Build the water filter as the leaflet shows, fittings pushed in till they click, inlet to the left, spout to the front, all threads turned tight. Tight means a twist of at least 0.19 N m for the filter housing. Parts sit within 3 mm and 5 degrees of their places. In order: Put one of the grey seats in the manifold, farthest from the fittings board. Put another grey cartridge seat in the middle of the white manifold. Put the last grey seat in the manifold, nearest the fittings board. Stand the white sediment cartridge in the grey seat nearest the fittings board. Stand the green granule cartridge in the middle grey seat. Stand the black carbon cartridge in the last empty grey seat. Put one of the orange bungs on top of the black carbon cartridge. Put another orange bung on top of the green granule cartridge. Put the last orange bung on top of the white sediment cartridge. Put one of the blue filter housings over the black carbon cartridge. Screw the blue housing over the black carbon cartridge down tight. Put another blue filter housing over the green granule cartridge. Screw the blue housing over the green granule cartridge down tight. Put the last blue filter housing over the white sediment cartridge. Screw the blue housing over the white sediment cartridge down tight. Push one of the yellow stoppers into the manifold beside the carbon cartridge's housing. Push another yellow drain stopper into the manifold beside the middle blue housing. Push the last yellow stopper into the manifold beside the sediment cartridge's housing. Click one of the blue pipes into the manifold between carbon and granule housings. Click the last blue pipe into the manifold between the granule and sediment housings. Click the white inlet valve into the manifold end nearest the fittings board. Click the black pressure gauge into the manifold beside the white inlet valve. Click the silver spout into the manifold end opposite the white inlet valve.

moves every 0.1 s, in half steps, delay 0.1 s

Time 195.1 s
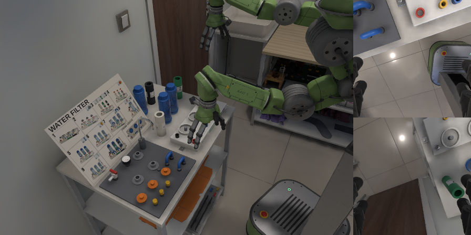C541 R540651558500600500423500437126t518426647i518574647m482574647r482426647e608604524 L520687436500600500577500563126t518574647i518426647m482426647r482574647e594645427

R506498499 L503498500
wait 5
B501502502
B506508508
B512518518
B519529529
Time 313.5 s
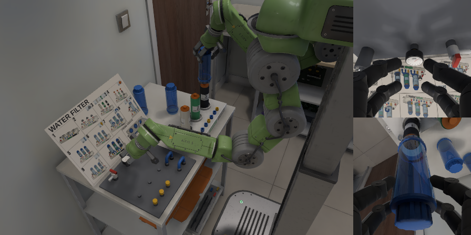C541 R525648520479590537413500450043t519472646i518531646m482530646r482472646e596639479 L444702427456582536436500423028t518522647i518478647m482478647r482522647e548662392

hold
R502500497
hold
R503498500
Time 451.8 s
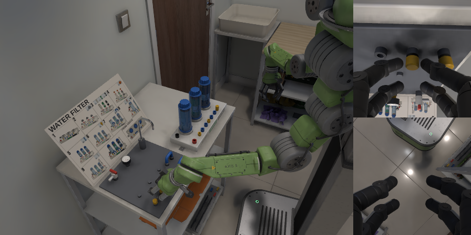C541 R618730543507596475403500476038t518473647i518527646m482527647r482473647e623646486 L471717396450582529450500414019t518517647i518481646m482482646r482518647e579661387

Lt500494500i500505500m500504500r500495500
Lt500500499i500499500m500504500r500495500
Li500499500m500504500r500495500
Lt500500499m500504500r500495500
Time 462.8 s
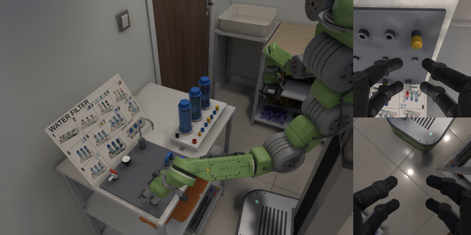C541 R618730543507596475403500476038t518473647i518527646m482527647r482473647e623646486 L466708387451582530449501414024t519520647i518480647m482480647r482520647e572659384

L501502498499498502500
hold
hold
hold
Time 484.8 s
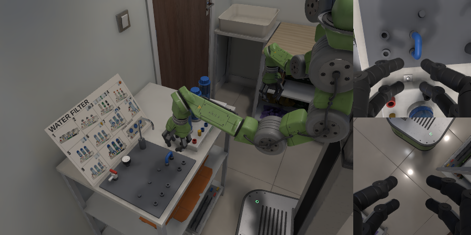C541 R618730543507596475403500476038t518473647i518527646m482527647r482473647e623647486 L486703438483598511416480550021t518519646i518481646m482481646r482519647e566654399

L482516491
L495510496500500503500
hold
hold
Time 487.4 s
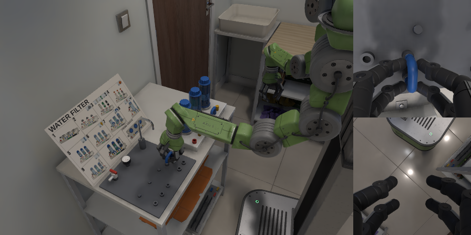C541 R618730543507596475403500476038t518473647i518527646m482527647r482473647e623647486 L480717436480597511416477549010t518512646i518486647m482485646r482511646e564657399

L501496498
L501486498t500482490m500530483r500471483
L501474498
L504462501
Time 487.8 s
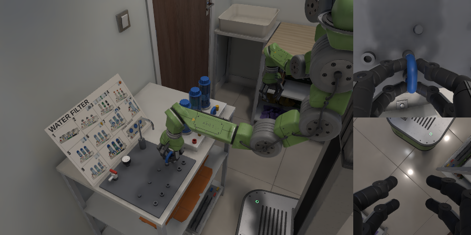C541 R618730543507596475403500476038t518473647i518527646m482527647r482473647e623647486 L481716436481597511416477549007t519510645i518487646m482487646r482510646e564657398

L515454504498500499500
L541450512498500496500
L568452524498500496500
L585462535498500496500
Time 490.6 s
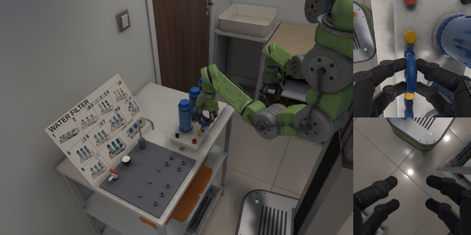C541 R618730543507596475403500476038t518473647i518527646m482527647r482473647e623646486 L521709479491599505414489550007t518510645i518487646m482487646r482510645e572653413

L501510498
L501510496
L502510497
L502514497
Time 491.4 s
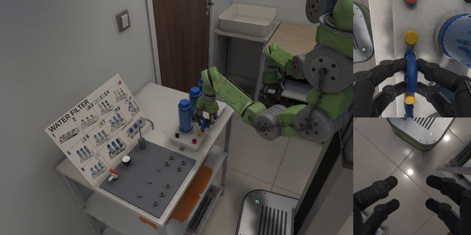C541 R618730543507597475403500476038t518473647i518527646m482527647r482473647e623646486 L521711479490599506414488550006t518510645i518487645m482487645r482510645e572654413

L498500499500500500500
L498500499498500499500
hold
hold
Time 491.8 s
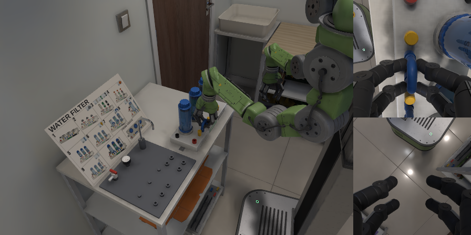C541 R618730543507596475403500476038t518473647i518527646m482527647r482473647e623647486 L521711479490599506414489550007t518510645i518487645m482487645r482510645e572654413

hold
hold
L502498497
L502496497
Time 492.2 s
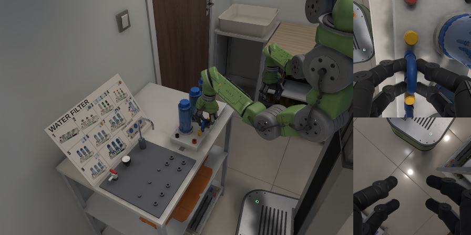C541 R618730543507596475403500476038t518473647i518527646m482527647r482473647e623647486 L521711479490599506414489550007t518510645i518487645m482487645r482510645e572654413

L501494498
L501492498
hold
L501492498
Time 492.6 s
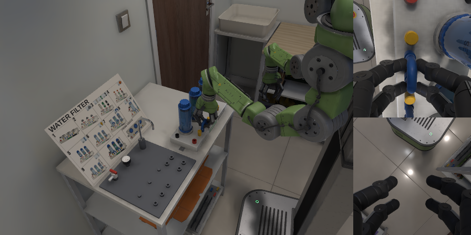C541 R618730543507596475403500476038t518473647i518527646m482527647r482473647e623647486 L521711479491599505414489550007t518510645i518487646m482487645r482510645e572654412

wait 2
L501494498t500490496i500516493m500516493r500484493
L501498498t500501500i500501500m500501500r500499500
L501500498i500499500m500499500r500501500
Lt500502500i500499500m500499500r500501500
L502490497i500499499m500499499r500502499
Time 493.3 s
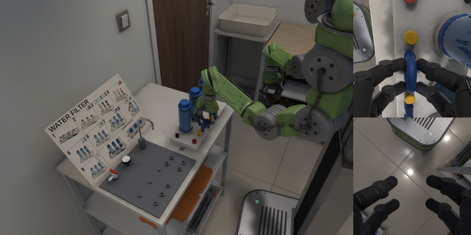C541 R618730543507596475403500476038t518473647i518527646m482527647r482473647e623646486 L521711479490599506414489550011t518512645i518485646m482485646r482512646e572654412

L502474497t500502499i500498499m500498499r500502499
L503464493501494498500t500502500r500502500
L506464487502486497500t500502500m500499500r500503500
L509470476504476495500t500503501i500499501m500499501r500504501
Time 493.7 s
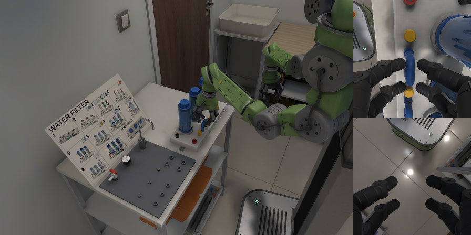C541 R618730543507596474403500476038t518473647i518527646m482527647r482473647e623646486 L521706479490599506413489548015t518514645i518483645m482483645r482514645e572653412

L509478466507468495500t500503501i500498501m500498501r500504501
L505484455508464493500t500503501r500503501
L498488448508462493500t500502501
L492492443508462496500
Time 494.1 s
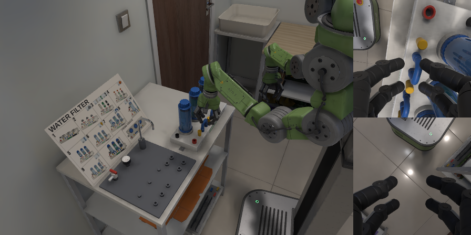C541 R618730543507596475403500476038t518473647i518527646m482527647r482473647e623646486 L523701472492599509404490528020t518517646i518482646m482482646r482518646e574652407

L486494438508464496500r500501500
L477496433508464496500
L470496432510462497500
L462496429508462499500
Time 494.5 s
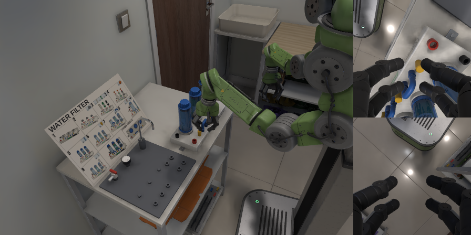C541 R618730543507596475403500476038t518473647i518527646m482527647r482473647e623647486 L519700460493599513400493500021t518519647i518481646m482481646r482519646e578653399

L453494427508464499500
L446494426510464500500
L441494427509462502500
L438494427509462502500
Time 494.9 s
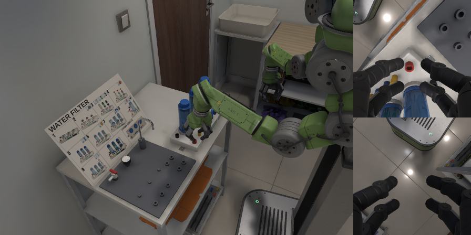C541 R618730543507596475403500476038t518473647i518527646m482527647r482473647e623647486 L509699445489598519404495472021t518519647i518481646m482481646r482519646e580653394

L435492428507464503500
L432492428507464503500
L431492429507462503500
L431494432508462506500
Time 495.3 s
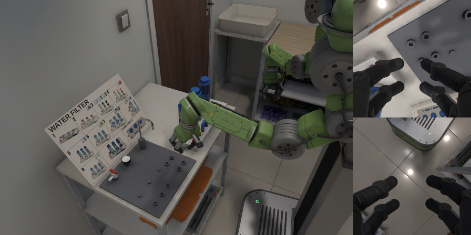C541 R618730543507596475403500476038t518473647i518527646m482527647r482473647e623647486 L494697430483596521415497447021t518519647i518481646m482481646r482519646e576653392

L434494435508462506500
L441498440508462506500
L445500444507462508500
L453504453505462509500
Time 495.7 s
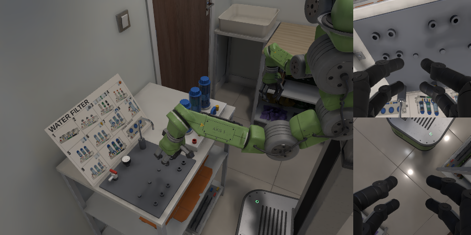C541 R618730543507596475403500476038t518473647i518527646m482527647r482473647e623647486 L480697416474594522434499425021t518519647i518481646m482481646r482519646e571652391

L463506460505464507500
L476510473505468507500
L485512483504472508500
L495510491502480507500
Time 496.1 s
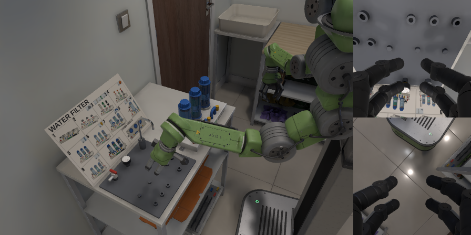C541 R618730543507596475403500476038t518473647i518527646m482527647r482473647e623646486 L471698407465592518455500411021t518519647i518481646m482481646r482519646e568653390

L500506497500488503500
L503504500
hold
hold
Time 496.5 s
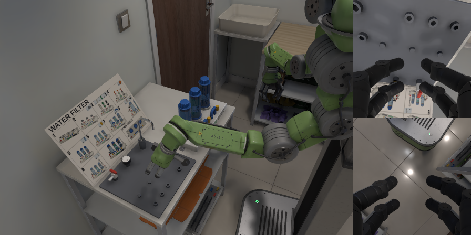C541 R618730543507596475403500476038t518473647i518527646m482527647r482473647e623646486 L469700406461591515465500406021t518519647i518481646m482481646r482519646e570654390

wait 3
L503498500
hold
hold
B502502498
B510509493
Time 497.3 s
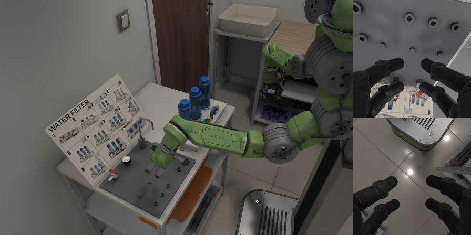C541 R618730543507596475403500476038t518473647i518527646m482527647r482473647e623647486 L470700406461591515465500406021t518519647i518481646m482481646r482519646e570654390

B520520486
B530529479
B538536474
B544540470
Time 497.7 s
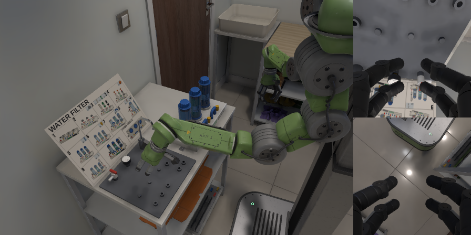C541 R613730538505596474402500481038t518473647i518527646m482527647r482473647e616646482 L458699409461591517460500408021t518519647i518481646m482481646r482519646e559654388

B545541469
B543540470
L506496505 B538535474
B531528478
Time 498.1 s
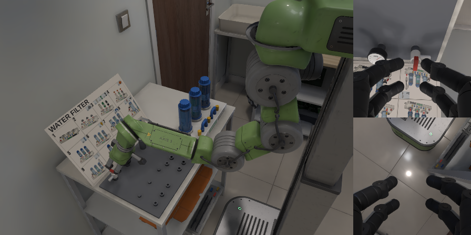C541 R595730529503597474400501490038t518473647i518527646m482527647r482473647e593647472 L428701415464591521451500413021t518519647i518481646m482481646r482519646e526654384

B521520485
B510510492
hold
hold
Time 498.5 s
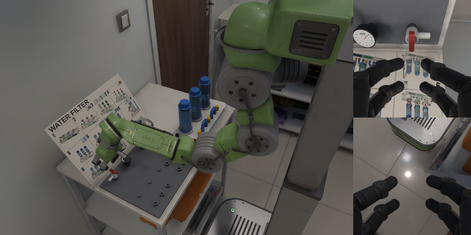C541 R591730526503597474400501493038t518473647i518527646m482527647r482473647e587646470 L421700417465591522449500414021t518519647i518481646m482481646r482519646e518654384

hold
hold
hold
hold
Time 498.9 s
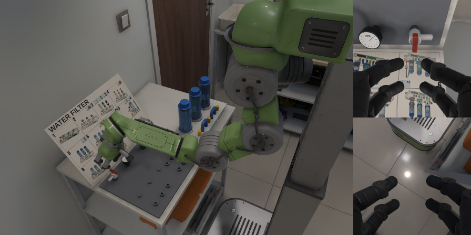C541 R593730527502596474400500493038t518473647i518527646m482527647r482473647e587646470 L423699418464591521449500414021t518519647i518481646m482481646r482519646e518654384

hold
hold
hold
L504510498i500501500r500499500
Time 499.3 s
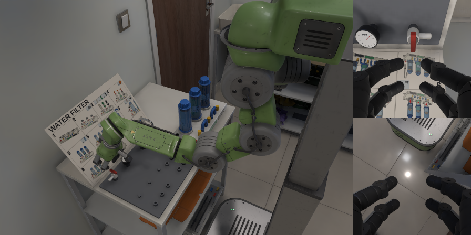C541 R592730527502596474400500493038t518473647i518527646m482527647r482473647e587646470 L422700418464591521449500414021t518519647i518481646m482481646r482519646e518654384

L504524498502498501500m500501500
L502540497
L502548497
L502540497
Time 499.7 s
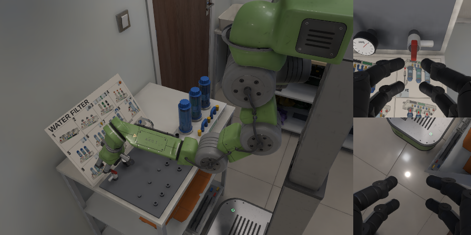C541 R592730527502596474400500493038t518473647i518527646m482527647r482473647e587647470 L423706417464591522450501414020t518519647i518482646m482482646r482518646e519655384

L502524497
L502510497
hold
hold
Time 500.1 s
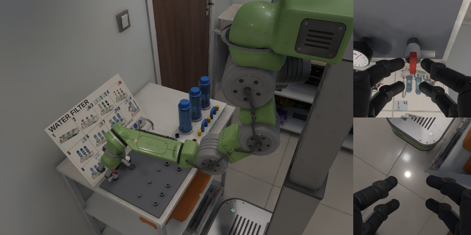C541 R592730527502596474400500493038t518473647i518527646m482527647r482473647e587646470 L423711417464591522450500414020t518519647i518482646m482482646r482518646e520657383

hold
Lt500497500i500502500m500502500r500498500
Lt500495500i500504500m500504500r500496500
Lt500495500i500504500m500504500r500496500
Lt500495500i500504500m500504500r500496500
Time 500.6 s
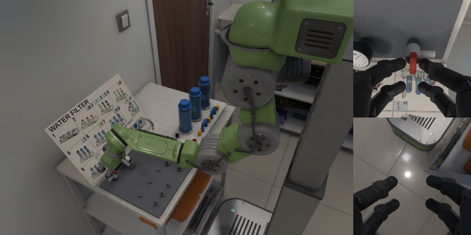C541 R592730527502596474400500493038t518473647i518527646m482527647r482473647e587647470 L423711417464591522450500414013t518514647i518485646m482485646r482515646e520657383

Lt500495500i500504500m500504500r500496500
Lt500495500i500504500m500504500r500496500
Lt500495500i500505500m500504500r500495500
Lt500500499i500499500m500504500r500495500
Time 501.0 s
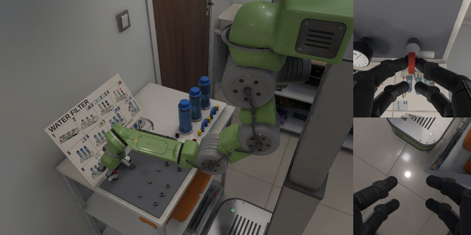C541 R592730527502596474400500493038t518473647i518527646m482527647r482473647e587646470 L423711417464591522450500414006t518510647i518487647m482490646r482510646e520657383

Lt500501499i500500499m500504500r500495500
Lm500505500r500495500
Lt500497499i500505499m500503499r500497499
Lt500491497i500512496m500509495r500491495
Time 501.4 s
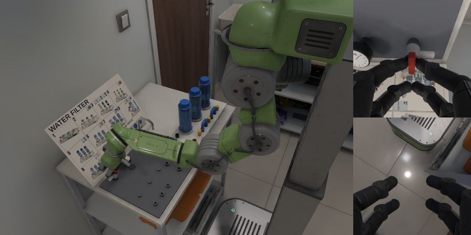C541 R592730527502596474400500493038t518473647i518527646m482527647r482473647e587647470 L423711417464591522450500414008t518511646i518487646m482493647r482507647e520657383

Lt500487495i500519492m500516491r500484491
Lt500486494i500521490m500518490r500482490
L501498498i500522490
L501488498i500521490
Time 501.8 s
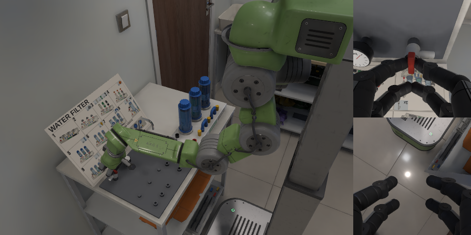C541 R592730527502596474400500493038t518473647i518527646m482527647r482473647e587647470 L423711417464591522450501414004t518509646i518488647m482494645r482505645e520657383

L503474500
L507464503499500502500t500486493
L517460508
L546466519
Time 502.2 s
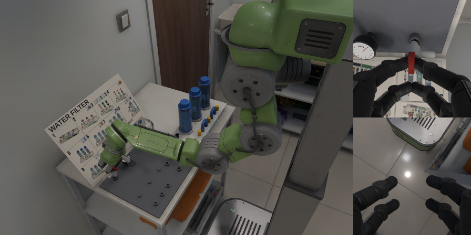C541 R592730527502596474400500493038t518473647i518527646m482527647r482473647e587647470 L424706418463590521450500414004t518509646i518488647m482494645r482505645e520656383

L575474531
L594482536501500498500
L604488537
L609492536502502497500
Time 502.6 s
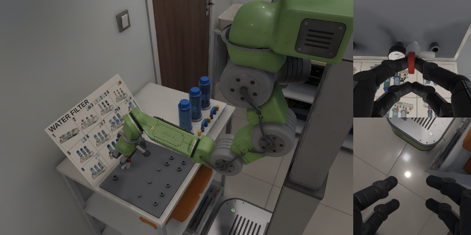C541 R592730527502596474400500493038t518473647i518527646m482527647r482473647e587646470 L440700424463590521450500413004t518509646i518488647m482494645r482505645e531655381

L609492533
L606490534504502498500
L607490536
L606490541502502497500
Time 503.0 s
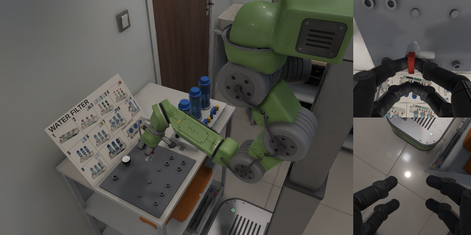C541 R592730527502596474400500493038t518473647i518527646m482527647r482473647e587647470 L463698432464590523449501414004t518509646i518488647m482494645r482505645e545654373

L605490545502502497500
L603490551502502497500
L599492556502502497500
L594498562505502497500
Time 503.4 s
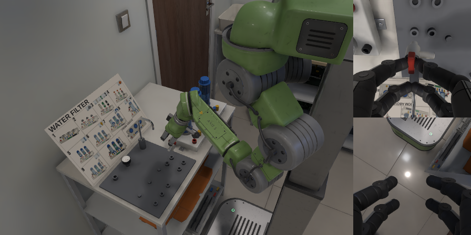C541 R592730527502596474400500493038t518473647i518527646m482527647r482473647e587647470 L485696442464590524449503414004t518509646i518488647m482494645r482505645e548651363

L588502566
L574510561502502497500
L557516553502504497500
L535518536
